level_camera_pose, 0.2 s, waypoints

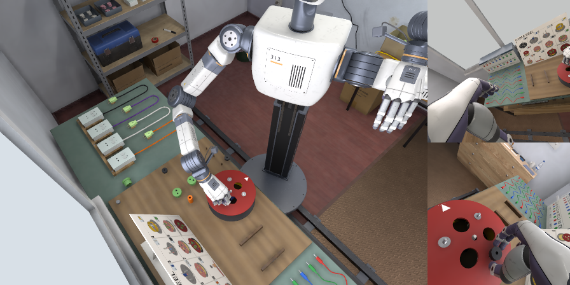R -47 1072 495, -1 100 0, 77 1 -63, 29, tips 14 25 124, 24 69 125, 7 70 125, -9 40 65, -21 39 58. L 421 609 523, 0 100 0, 46 0 89, 96, tips 15 12 123, 21 -106 124, 4 -106 125, -13 -107 122, -28 -104 102. Base. Camera 1177, -5 81 58, 100 7 0
R488768374499600500577501437029t500500500i500500500m500500500r500500500l500500500 L605652381500600500546500589096t500500500i500500500m500500500r500500500l500500500 B500500500

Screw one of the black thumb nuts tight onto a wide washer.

R489768374500600501598500481021t501504500i500496500m500495500r500500501l500500502 L606652381500600500546500589096
